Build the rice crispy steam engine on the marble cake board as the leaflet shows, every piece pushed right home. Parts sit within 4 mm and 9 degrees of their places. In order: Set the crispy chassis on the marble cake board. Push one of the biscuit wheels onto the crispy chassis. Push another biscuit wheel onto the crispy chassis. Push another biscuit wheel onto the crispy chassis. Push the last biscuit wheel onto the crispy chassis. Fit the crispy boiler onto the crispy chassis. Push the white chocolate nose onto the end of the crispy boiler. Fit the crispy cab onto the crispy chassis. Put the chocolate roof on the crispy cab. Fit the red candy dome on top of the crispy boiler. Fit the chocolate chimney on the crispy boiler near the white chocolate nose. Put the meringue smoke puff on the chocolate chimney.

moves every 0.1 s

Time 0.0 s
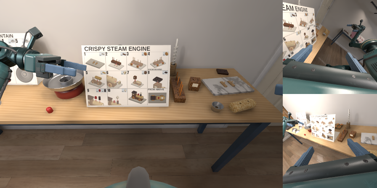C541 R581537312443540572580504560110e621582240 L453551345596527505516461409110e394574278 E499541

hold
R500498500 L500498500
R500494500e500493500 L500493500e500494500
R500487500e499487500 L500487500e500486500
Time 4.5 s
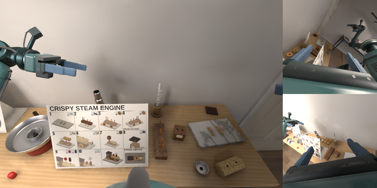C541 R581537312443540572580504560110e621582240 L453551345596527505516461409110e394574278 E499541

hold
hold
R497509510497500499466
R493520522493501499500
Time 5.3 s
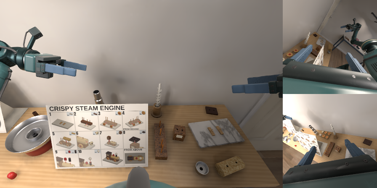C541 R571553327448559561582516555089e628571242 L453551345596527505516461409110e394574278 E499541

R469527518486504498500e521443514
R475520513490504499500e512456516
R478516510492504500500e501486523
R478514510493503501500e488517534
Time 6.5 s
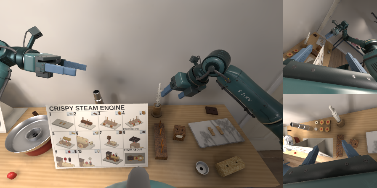C541 R531588354462587532592532521076e604572289 L453551345596527505516461409110e394574278 E499541

R477547519483508492500
R481551513481508490500
R489551504480507488500
R495551496478506486500
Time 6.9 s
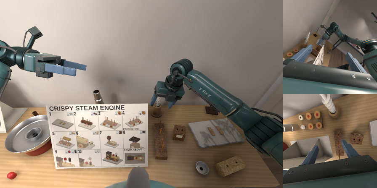C541 R524609359479597509598520503076e587573299 L453551345596527505516461409110e394574278 E499541

R502545489479505485500
R506539483481503486500
R508531483486502490500
R506526486491501493500
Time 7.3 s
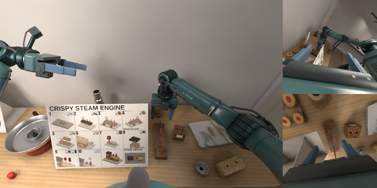C541 R527625353497599485600502496076e576574302 L453551345596527505516461409110e394574278 E499541

R504520491495500496500
R501514496
R500508499
R500504499
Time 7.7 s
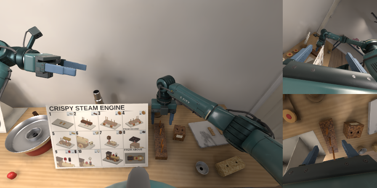C541 R527630351499598482600500496076e574576302 L453551345596527505516461409110e394574278 E499541

hold
hold
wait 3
R500509498
R500518497
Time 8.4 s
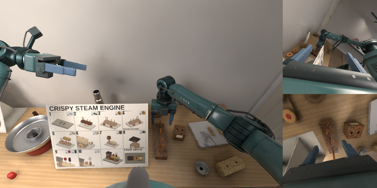C541 R527631351499598482600500496076e574576301 L453551345596527505516461409110e394574278 E499541

R499527495
R499529495
R499532493
R499530494e493512492
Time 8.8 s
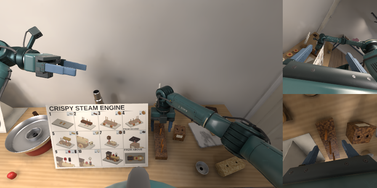C541 R527643348499598482600500496076e573580299 L453551345596527505516461409110e394574278 E499541

R500527494
R500523495
R500518497
R499512498
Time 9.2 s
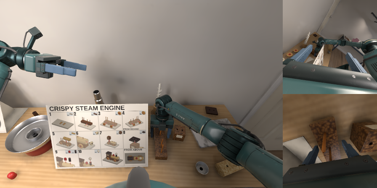C541 R527653346499598482600500496076e570584297 L453551345596527505516461409110e394574278 E499541

R500507499
hold
hold
R500500500500500500494
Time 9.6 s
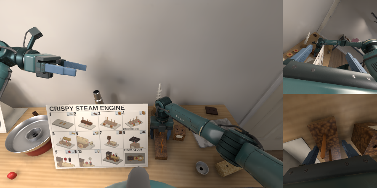C541 R527655346499598482600500496076e570584296 L453551345596527505516461409110e394574278 E499541

hold
R500499500500500500494
R500499500500500500494
R500500500500500500494
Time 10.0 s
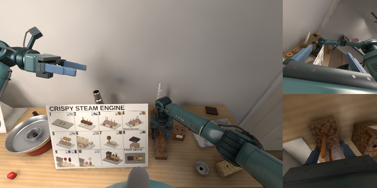C541 R527655346499598482600500496064e570584296 L453551345596527505516461409110e394574278 E499541

R500500500500500500494
R500500500500500500494
R500500500500500500494
R500500500500500500494
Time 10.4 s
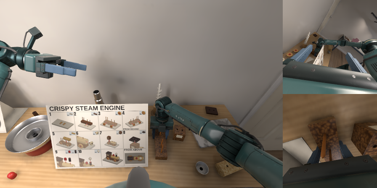C541 R527655346499598482600500496055e570584296 L453551345596527505516461409110e394574278 E499541

hold
R500500500500500500494
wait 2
R500491500
R501481500500502500500
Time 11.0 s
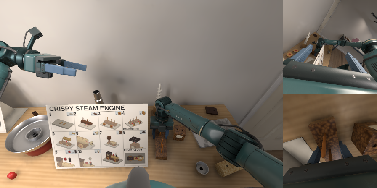C541 R527655346499598482600500496054e570584296 L453551345596527505516461409110e394574278 E499541

R504467502500505500500
R506456502500509500500
R511448506502514500500
R517445508503518501500
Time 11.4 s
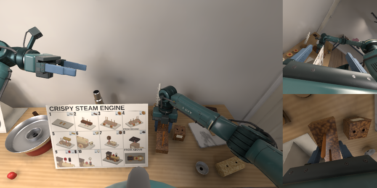C541 R529637347497599484599500483054e578581297 L453551345596527505516461409110e394574278 E499541

R524448512504520503500e527490497
R530451516506522504500
R538460517505522504500
R545466517505522504500
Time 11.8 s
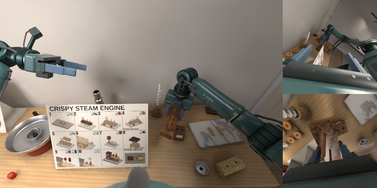C541 R542616353488599494588508454054e591576295 L453551345596527505516461409110e394574278 E499541

R551475515503521503500
R555482512502520502500
R559490510500520501500
R560497506498519500500
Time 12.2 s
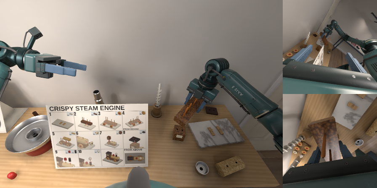C541 R565608359484599502570513430054e603572290 L453551345596527505516461409110e394574278 E499541

R561503503497519499500
R559509499496519499500
R556517496494518499500e511499490
R554524494493518499500e506501493
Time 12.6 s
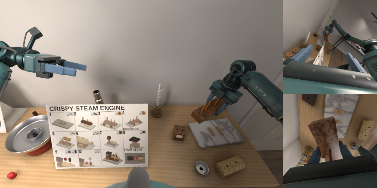C541 R590612359485599500548507413054e610569285 L453551345596527505516461409110e394574278 E499541

R547533494493518500500
R540539496495519501500
R529542499497516501500
R520541501498513500500
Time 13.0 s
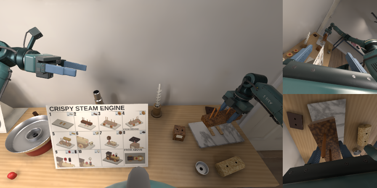C541 R607628357482598496524500403054e609571284 L453551345596527505516461409110e394575278 E499541

R510535501499509500500
R504527501500506500500
R501519500
R500512500
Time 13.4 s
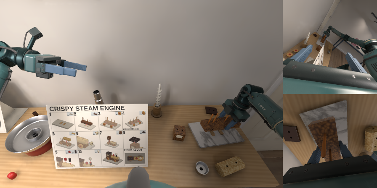C541 R610640357482598497514499401054e606573286 L453551345596527505516461409110e394574278 E499541

R499506500
hold
R500500500
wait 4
R500500499
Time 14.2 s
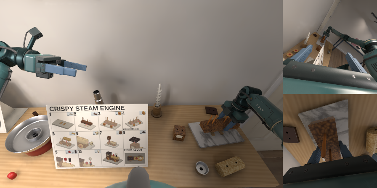C541 R610642358482598497514500401054e605574287 L453551345596527505516461409110e394574278 E499541

R498501498501500500500
R497502497
R497502497501499501500
R498504497
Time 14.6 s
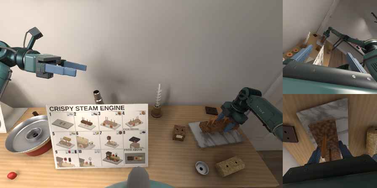C541 R609643357482598498515501401054e606575285 L453551345596527505516461409110e394574278 E499541

R499505499
R499505499
R499505500
R500505500
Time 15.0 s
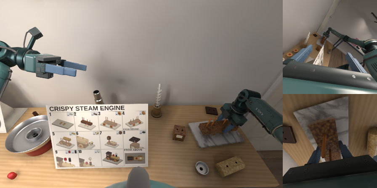C541 R609645356481598498515501401054e606576285 L453551345596527505516461409110e394575278 E499541

R500506500
R500505500
R499506499500500500500
R499506499
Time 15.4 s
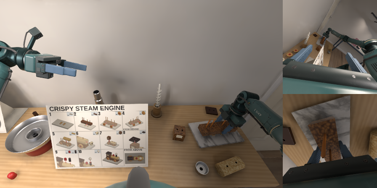C541 R609648356482598499515501401054e605576285 L453551345596527505516461409110e394574278 E499541

R499506499
R499506500
R499506500
R499506499
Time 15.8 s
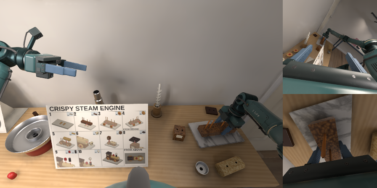C541 R609650356482598498515501401054e603576286 L453551345596527505516461409110e394575278 E499541

R499506499
R500500500
hold
hold
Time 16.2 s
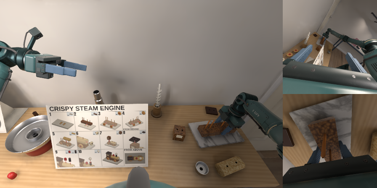C541 R609650356482598498515501401054e603576286 L453551345596527505516461409110e394575278 E499541

hold
hold
hold
R499500499500500500514
hold
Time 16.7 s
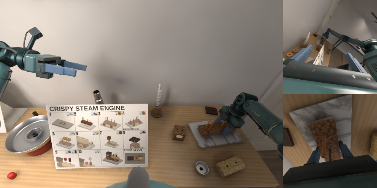C541 R609650356482598498515501401061e603576286 L453551345596527505516461409110e394574278 E499541

hold
hold
R501495500
R502484500
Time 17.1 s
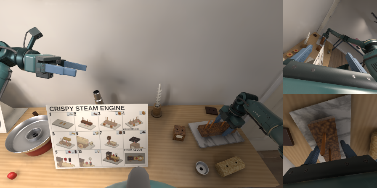C541 R609648356482598498515501401068e604576285 L453551345596527505516461409110e394574278 E499541

R503471500502497499500
R504459500504493498500
R504450499506487495494
R504445497509481492500
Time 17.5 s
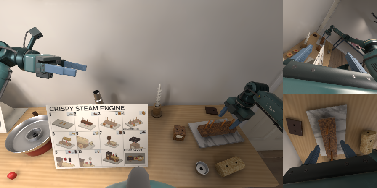C541 R610630356487599503529507404063e612573280 L453551345596527505516461409110e394574278 E499541

R503441495511476490494
R502440491511473488494
R501440489511472487500
R500442487511472486500
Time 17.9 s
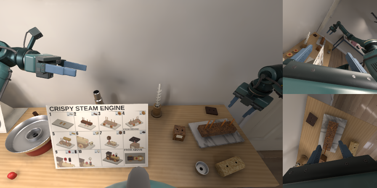C541 R611605351502598518565512425056e624564270 L453551345596527505516461409110e394575278 E499541

R500445485510473486500
R500448482508475486500
R500455479505480487500
R501465478502486490500
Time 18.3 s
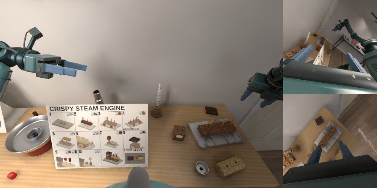C541 R611586344513595530586505449056e631553260 L453551345596527505516461409110e394575278 E499541

R501477483500492494500
hold
R500498499
hold
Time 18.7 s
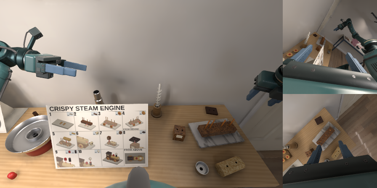C541 R611580340516594531589500455056e633549257 L453551345596527505516461409110e394575278 E499541

R500500500
B500500502
B500501509
B501502519
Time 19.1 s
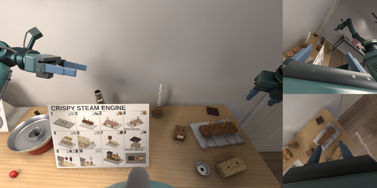C541 R611580340516594531589500455056e633549257 L453551345596527505516461409110e394575278 E499541

B501504529
B502505538
B502506547
B502506555
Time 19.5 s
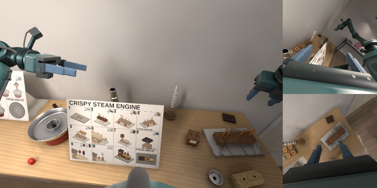C541 R611580340516594530589500455056e634549254 L453551345596527505516461409110e395574280 E499541

B502507563
B502508568
B503509574
B503509579
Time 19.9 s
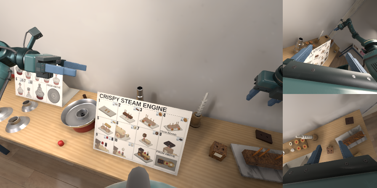C541 R611580340516594530589500455056e635549253 L453551345596527505516461409110e396575281 E499541

B503509581
B503510581
B503510583
B503510582
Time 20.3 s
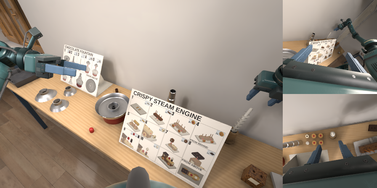C541 R611580340516594530589500455056e635549253 L453551345596527505516461409110e396575281 E499541

B502509580
B502509576
B502508572
B503508566
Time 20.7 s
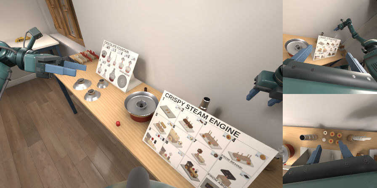C541 R611580340516594530589500455056e634549254 L453551345596527505516461409110e396575281 E499541

B503507559
B502506552
B501505543
B501504534
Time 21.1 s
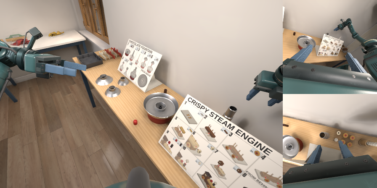C541 R611580340516594530589500455056e634549255 L453551345596527505516461409110e395575280 E499541

B501503525
B501502515
hold
hold
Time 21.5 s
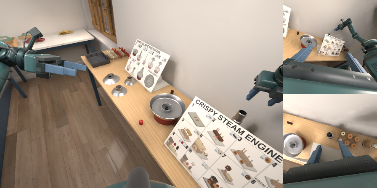C541 R611580340516594530589500455056e633549257 L453551345596527505516461409110e394575278 E499541

hold
hold
hold
E496500
E478500
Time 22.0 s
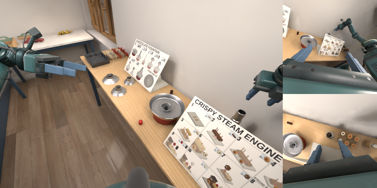C541 R610580341515594531590500455056e633549258 L452551345596527506516461409110e393574277 E498541

E454500
E437501
E441501
E461501
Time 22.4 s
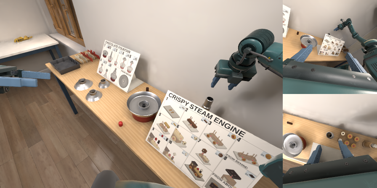C541 R586580360509594533597500475056e625549284 L429551332593527525535461415110e386574254 E487541

hold
hold
hold
hold
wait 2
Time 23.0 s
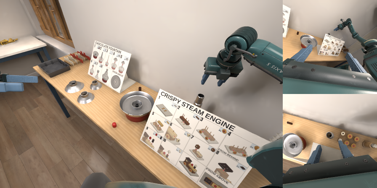C542 R577580366507594534598500481056e621549292 L423551327591527531540461417110e385574246 E483541

R510510497497496498500
R522522494494492496500
R533532491489487493500
R539537489485482491500
